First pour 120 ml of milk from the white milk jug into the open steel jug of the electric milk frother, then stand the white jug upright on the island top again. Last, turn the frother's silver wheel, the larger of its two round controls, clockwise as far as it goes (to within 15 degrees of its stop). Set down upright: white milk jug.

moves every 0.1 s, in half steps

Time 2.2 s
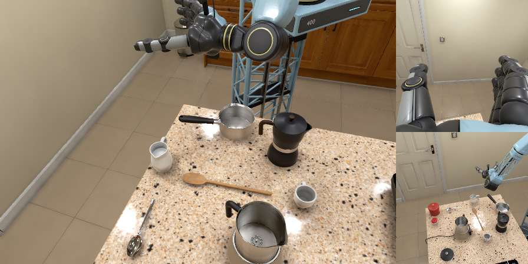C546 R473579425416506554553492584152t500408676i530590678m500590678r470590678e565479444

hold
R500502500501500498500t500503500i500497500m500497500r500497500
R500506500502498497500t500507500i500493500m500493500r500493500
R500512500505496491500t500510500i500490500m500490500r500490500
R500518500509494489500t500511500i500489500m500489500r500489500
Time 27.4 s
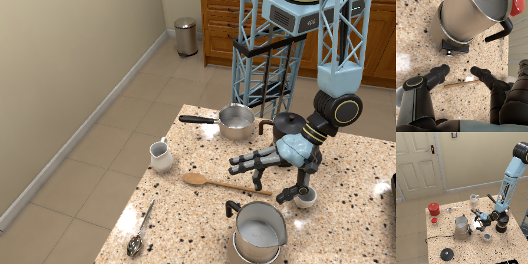C546 R539665352446578469416455531048t500460676i530623658m500531678r470621661e565505419

R550520478t500503500m500503500r500505496
R537516484
R522510490
R509506496r500501499
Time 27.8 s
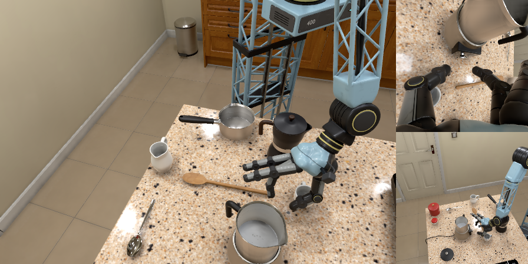C546 R547668348446578468416455531048t500462676i530625656m500534678r470625657e569509415

hold
hold
hold
R497504498501500505500t500503500m500498500
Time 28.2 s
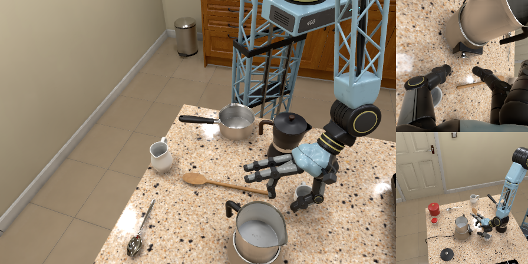C546 R547669348446578468416455531048t500463676i530625657m500534678r470625657e569510415

R494512494503500511500t500504499i500498501m500494499r500499501
R489526487508498518500t500501500i500500501m500499500r500499500
R482536483510498527500t500502500m500497500
R477542480510498531500t500507499i500497503m500490498r500496503
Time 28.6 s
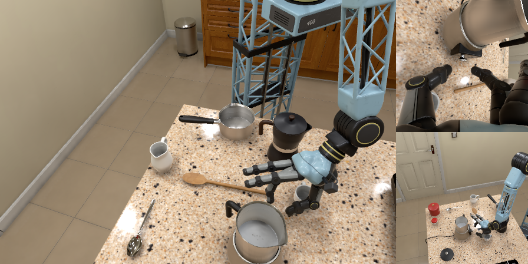C546 R545673346438573471422444528043t500465675i530624657m500531678r470623658e574517410

R476542482510498531500t500501500i500501500m500499500r500501499
R475538483508500526500m500503501r500502499
R476532489504500516500
R478522494502500508500t500498501
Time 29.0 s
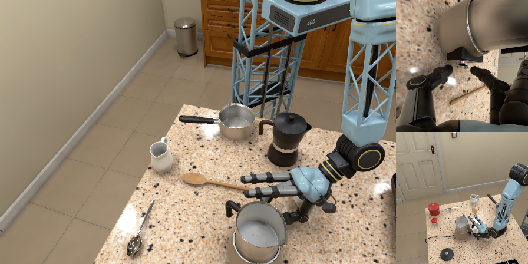C546 R539680342426563475432430524041t500467675i530625657m500531678r470625656e580530402

R483516497
R488510497
R492508498
hold
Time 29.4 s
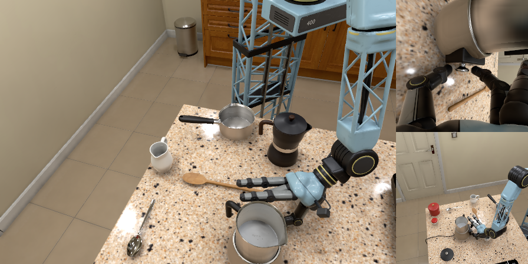C546 R537683342426562475433429524043t500466676i530625657m500532678r470625657e579533401

hold
hold
Rt500504500m500496500
Rt500507500m500493500
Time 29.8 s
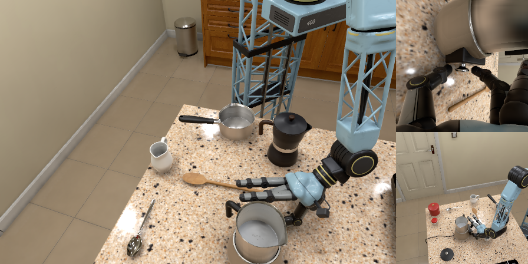C546 R537683342426562475433429524042t500466676i530625657m500532678r470625657e579533401

Rt500510500m500489500
Rm500493500
Rt500504499i500498502m500495498r500499501
Rt500505498i500495505m500491496r500495504
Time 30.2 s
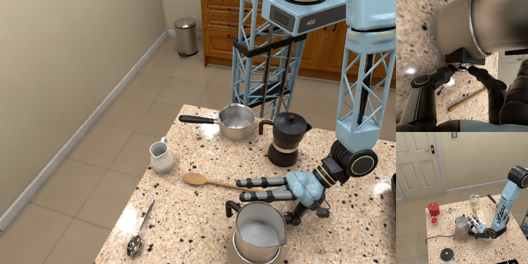C546 R537683342426562475433429524028t500473676i530625657m500524679r470625657e579533401

Rt500506497i500493506m500488495r500491508
Ri500492507
R500498500499500497500t500507498i500492506r500492506
R500498500496500491500i500492506m500489497r500492506
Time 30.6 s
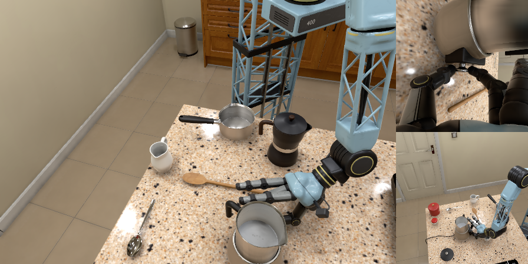C546 R536683342426562475433430524026t500474675i530617664m500523677r470616664e579533401

R499496502493500480500i500492506r500492506
R496494502489500471500i500492505r500492505e440458528
R496494502486500464500
R495494501485500461500i500497502r500498501
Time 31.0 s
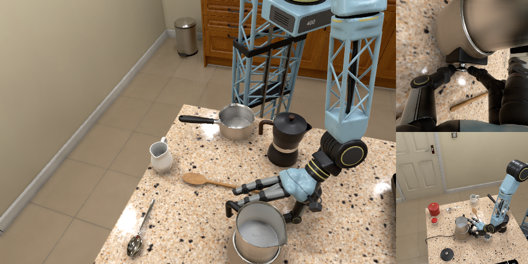C546 R536683342438573470422444528026t500474676i530606671m500523678r470606671e569527406

R496494502486500460500i500495503r500496502
R495494501486500460500i500495503r500495503
R494494503486498460500i500497502
R492494502486498460500i500498501r500496502
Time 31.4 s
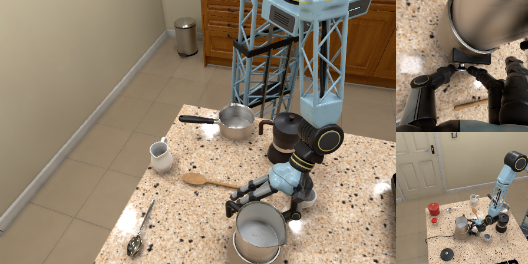C546 R536683342456582464411467532026t500473676i530602673m500523678r470602673e553520414

R492494502486500460500
R492494502486500460500i500500499e388500558
R492494502486500464500i500499500r500498501e396506556
R494496503488498472500i500498501r500498501
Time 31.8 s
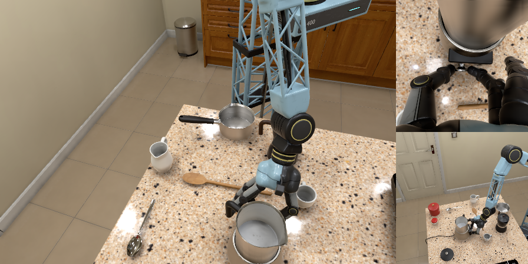C546 R535683342481588456406497534026t500473676i530601673m500522678r470599675e533520423

R495496501492500482500t500509497i500495502
hold
R497496501498500496500
Ri500497501m500491497r500498500
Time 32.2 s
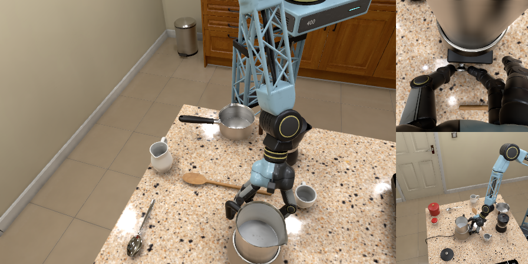C546 R535683342489587453406506534026t500473676i530596675m500522678r470598675e525522428

hold
R500500500
Rr500499501
R500498500
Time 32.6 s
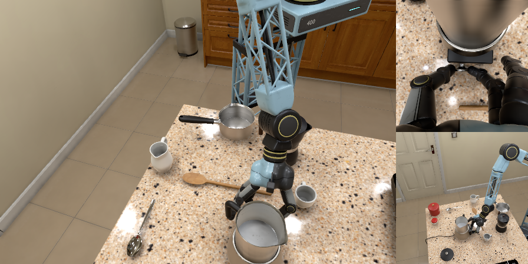C546 R535683343489587452406506533026t500473676i530595676m500523678r470596676e524522428

hold
R500500500
hold
hold
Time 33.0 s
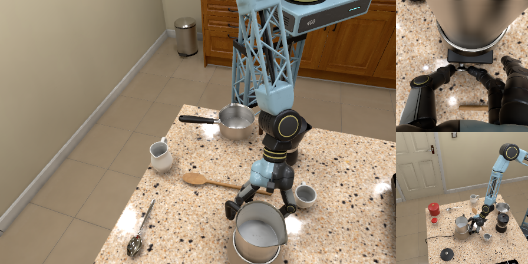C546 R535683342489587452406506533026t500473676i530595676m500523678r470595677e524522428

hold
Rt500508498
R497496501t500504499m500495499
R497494501t500499500m500499500
